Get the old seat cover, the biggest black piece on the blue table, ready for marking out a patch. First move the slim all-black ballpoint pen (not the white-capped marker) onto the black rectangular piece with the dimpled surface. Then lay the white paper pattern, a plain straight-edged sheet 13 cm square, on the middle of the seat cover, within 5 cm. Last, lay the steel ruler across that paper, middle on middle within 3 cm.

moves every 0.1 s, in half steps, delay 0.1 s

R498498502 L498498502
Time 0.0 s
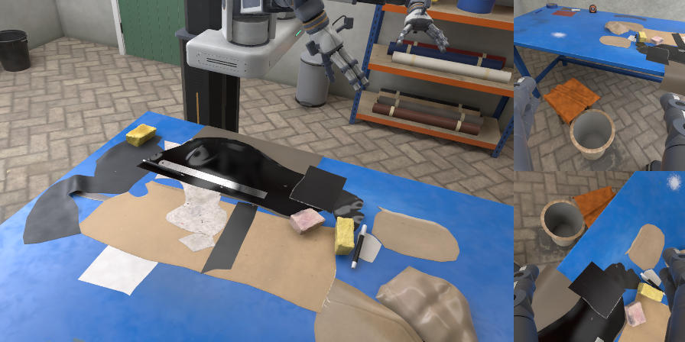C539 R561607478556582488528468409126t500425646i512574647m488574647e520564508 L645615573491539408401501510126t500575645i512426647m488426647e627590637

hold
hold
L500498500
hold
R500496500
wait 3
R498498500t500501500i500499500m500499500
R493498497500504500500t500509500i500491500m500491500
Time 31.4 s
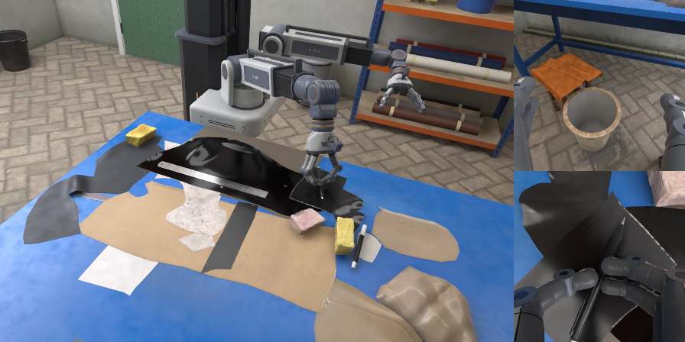C539 R552672451505591458409488461002t500490630i512510630m488508632e539622499 L645675573491539408401501510126t500575645i512426647m488426647e627650637

R502504500
R500506502
R498506502
R498506502
R498506500
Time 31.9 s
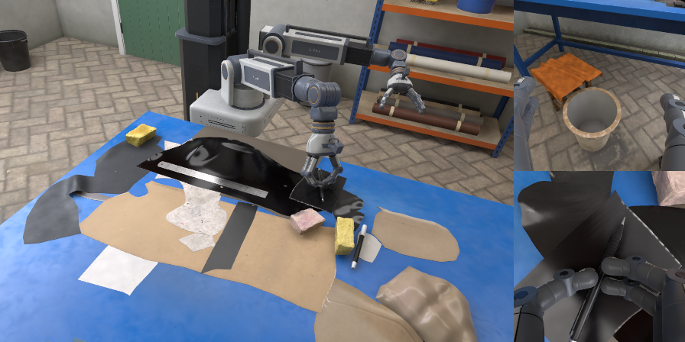C539 R553673451505591458409488461002t500490630i512510630m488508632e539623499 L645675573491539408401501510126t500575645i512426647m488426647e627650637

R498508500
R500508500
R500506502
R500496502t500504498i500499500
hold
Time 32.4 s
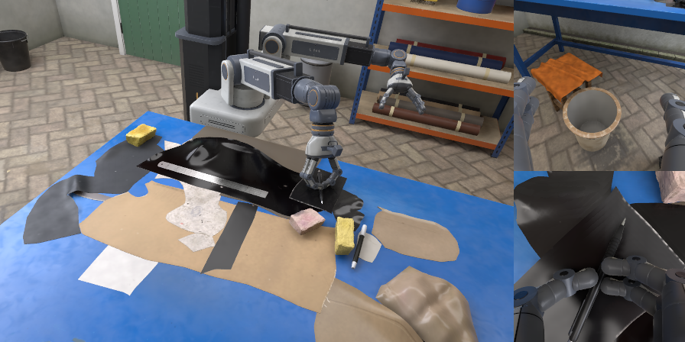C539 R553675451505591458409487461002t500490630i512510630m488508631e539625499 L645674573491539408401501510126t500575645i512426647m488426647e627650637

R500498500m500495498
hold
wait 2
R498496502t500503498m500496498
R498494502t500499499i500503501m500501499
R500492500t500494500i500506501m500506499
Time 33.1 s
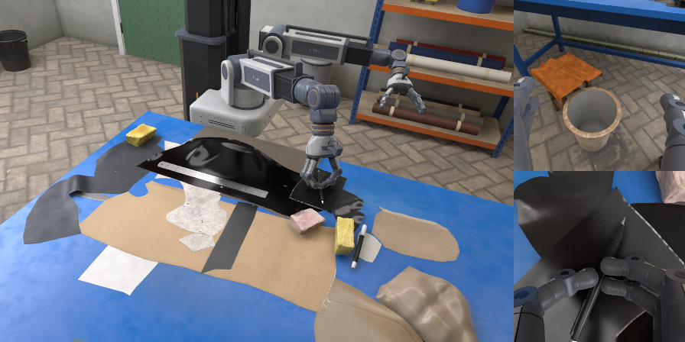C539 R553675451505591458409488461001t500490630i512509629m488508631e539625499 L645675573491539408401501510126t500575645i512426647m488426647e627650637

R500492500t500492500i500507501m500508499
R498492500t500493500m500507500
R498490502
R498480502
R500468502
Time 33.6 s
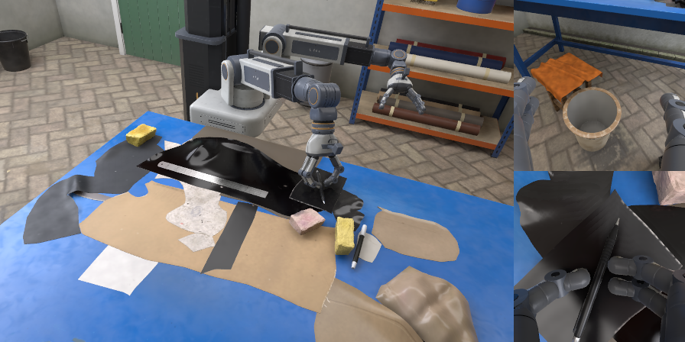C539 R553673451505591458409488461017t500482629i512516631m488516631e539623499 L645675573491539408401501510126t500575645i512426647m488426647e627650637

R500454500
R500448500
R498464500
R498486502
hold
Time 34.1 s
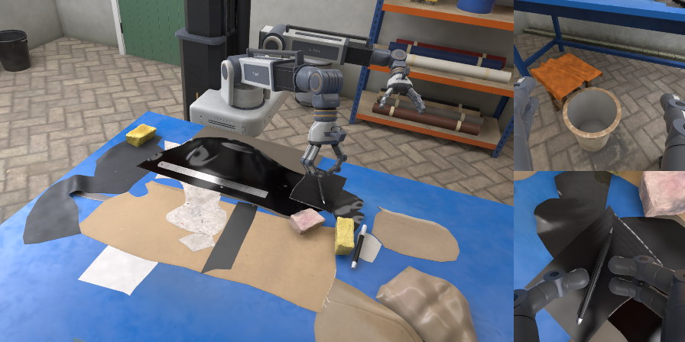C539 R553664451506591458409488461018t500482629i512517631m488517631e540616499 L645675573491539408401501510126t500575645i512426647m488426647e627650637

hold
Ri500501500
Rt500494507i500507506m500507506
Rt500477516i500524515m500524515
Rt500459517i500543517m500544517
Rt500457509i500547508m500547508
Rt500470501m500532500
